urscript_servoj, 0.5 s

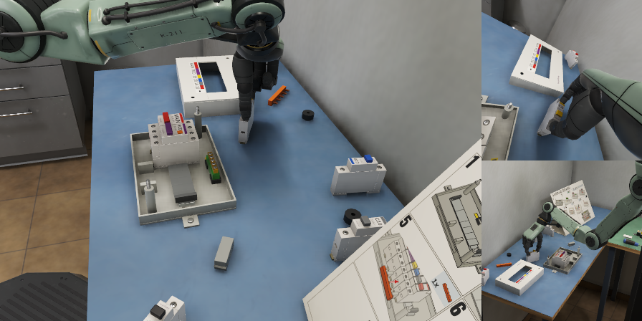R joints 65 25 79 37 -97 -76, 421 -441 71, 1 0 -100, 95 31 1, 29, tips 19 22 149, 20 88 150, 8 53 89, -13 48 80. Torso joints 740. Base. Camera -196 -732 451, 71 35 -61, 46 -89 3
servoj([1.1407, 0.4428, 1.3739, 0.6535, -1.6965, -1.3289])
rq_move(191)
set_thumb([0.019, 0.022, 0.149])
set_index([0.020, 0.088, 0.150])
set_middle([0.008, 0.053, 0.089])
set_ring([-0.013, 0.048, 0.080])
set_torso([0.740])
set_base([0.000, 0.000, 0.0000])

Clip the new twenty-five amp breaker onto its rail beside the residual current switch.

servoj([1.1408, 0.4422, 1.3741, 0.6542, -1.6956, -1.3289])
rq_move(235)
set_thumb([0.020, 0.038, 0.146])
set_index([0.021, 0.070, 0.146])
set_middle([0.008, 0.053, 0.085])
set_ring([-0.013, 0.048, 0.076])
